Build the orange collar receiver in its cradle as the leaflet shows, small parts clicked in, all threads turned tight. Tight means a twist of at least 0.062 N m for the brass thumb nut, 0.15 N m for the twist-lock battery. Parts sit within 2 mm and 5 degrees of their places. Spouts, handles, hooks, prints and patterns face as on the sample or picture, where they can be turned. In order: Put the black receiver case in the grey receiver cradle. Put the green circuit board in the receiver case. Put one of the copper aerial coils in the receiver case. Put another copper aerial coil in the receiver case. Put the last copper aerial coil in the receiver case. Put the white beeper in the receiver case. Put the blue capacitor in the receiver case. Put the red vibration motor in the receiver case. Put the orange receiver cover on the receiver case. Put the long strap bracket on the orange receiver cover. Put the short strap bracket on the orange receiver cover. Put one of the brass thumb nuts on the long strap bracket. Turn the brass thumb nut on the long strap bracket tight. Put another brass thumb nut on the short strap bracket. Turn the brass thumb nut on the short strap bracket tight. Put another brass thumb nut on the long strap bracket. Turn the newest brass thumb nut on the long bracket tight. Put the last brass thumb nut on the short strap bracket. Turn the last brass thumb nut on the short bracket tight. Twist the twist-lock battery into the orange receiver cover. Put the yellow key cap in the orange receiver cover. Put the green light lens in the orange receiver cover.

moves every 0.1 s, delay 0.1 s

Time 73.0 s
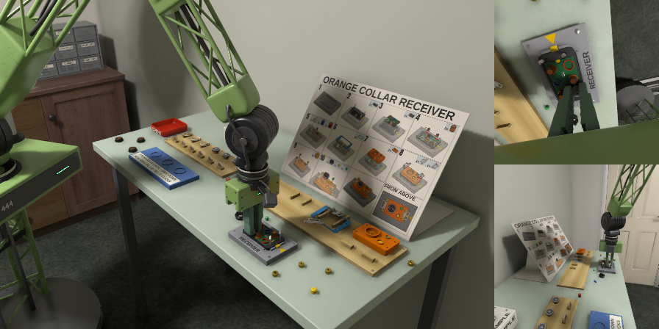C528 R500649442500600500422500438011e437492464

R500499500
R500498500
hold
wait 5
R500501500
R500502500500500500510
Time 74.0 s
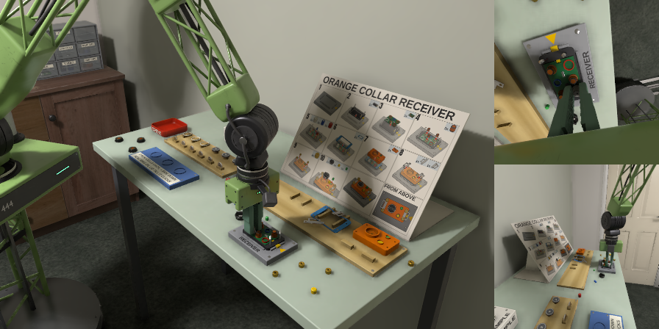C528 R500648442500600500422500438011e436491464

R500501500500500500505
R500499500
hold
hold
hold
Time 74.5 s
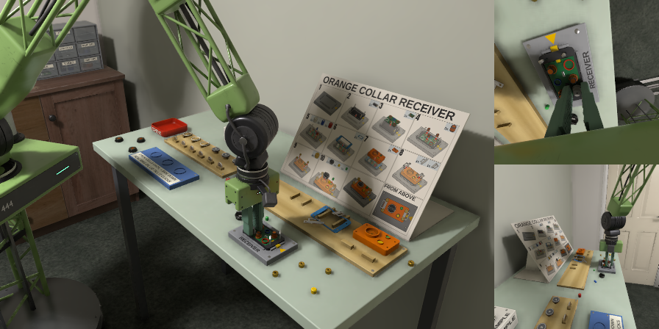C528 R500649442500600500422500438016e436491464

R500497500
R500493500
R500487500
R500483501500502500500
R499481507500512500500
R497482513500524500503
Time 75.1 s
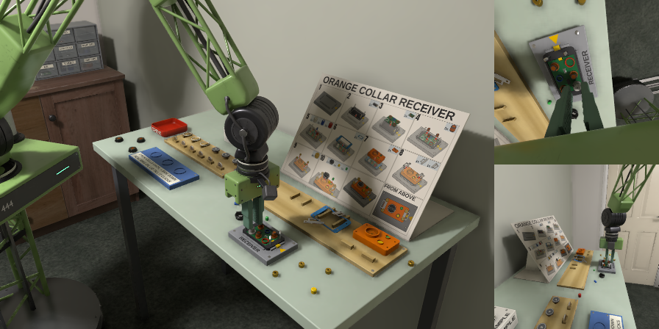C528 R500644442500600500421500438016e434489465

R495488517500532500500
R495495519501536500500
R496498520501538500500
R496499520500539500500
R495500519500539500500
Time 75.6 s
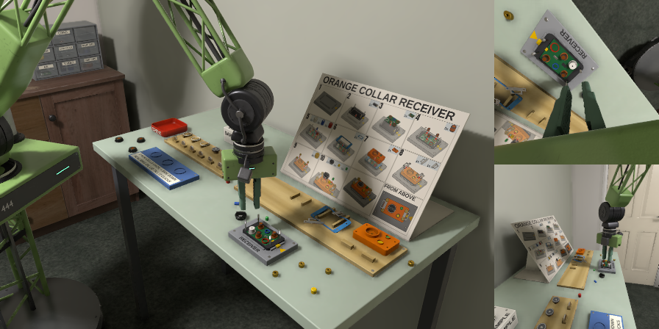C528 R498638451500600500400500492019e430484471

R495501520500538500500
R495500520500538501500
R496500520500538501500
R496500519500538500500
R495500519500538499500
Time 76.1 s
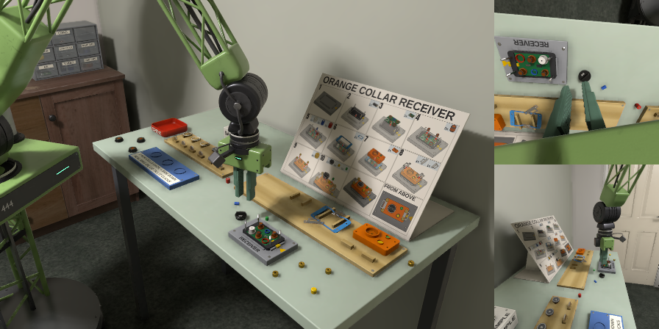C528 R496638461500600500420500559019e429482478

R495500519500539500500
R496500520501539500500
R496503520501538500500
R495508519500538500500
R496515518500534500500
